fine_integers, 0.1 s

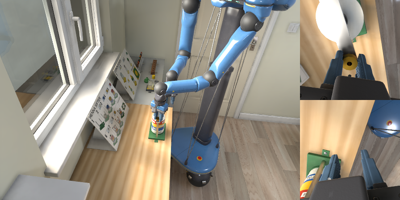R 340 -67 133, 0 0 -100, -94 34 0, 40. L 545 50 180, 0 0 -100, -30 96 0, 26. Base. Camera 1231 756 1076, -52 -60 -61, -78 63 4
33964,-6727,13329,-18023,25682,1,3989,54505,4955,17991,4710,-31056,15,2631,0,0,0

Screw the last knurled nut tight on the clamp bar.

33986,-6707,13323,-18025,25685,1,3989,54528,5070,17964,-1024,-31393,15,3631,9,-1,0
